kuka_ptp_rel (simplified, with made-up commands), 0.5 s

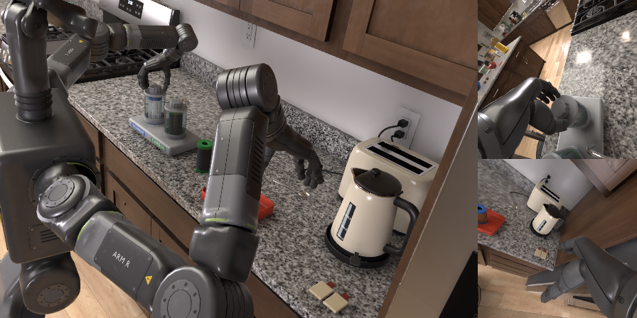R joints 121 77 -69 118 -85 104 -139, 340 -345 1271, 0 0 -100, 100 0 0, 96, tips 15 -12 123, 21 106 124, 4 106 125, -13 107 122, -28 104 102. L joints 113 49 -120 57 84 -116 135, 463 545 1091, 0 0 -100, 74 -67 0, 52, tips 15 -14 125, 21 -80 126, 4 -80 125, -13 -81 122, -28 -82 110. Torso joints 335. Base. Camera -100 -848 1702, 49 71 -51, 85 -51 11

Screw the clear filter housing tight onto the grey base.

L: PTP_REL {A1 -0.25, A2 0.08, A3 0.09, A4 0.14, A5 -0.02, A6 0.17, A7 0.19}
L: GRIP(28.9)
L: SET_thumb({thumb_x -0.5, thumb_y -12.5, thumb_z 0.0})
L: SET_index({index_x 0.0, index_y 12.7, index_z 0.0})
L: SET_middle({middle_x 0.0, middle_y 12.6, middle_z 0.0})
L: SET_ring({ring_x 0.0, ring_y 12.8, ring_z 0.0})
L: SET_little({little_x -0.1, little_y 10.3, little_z 0.0})
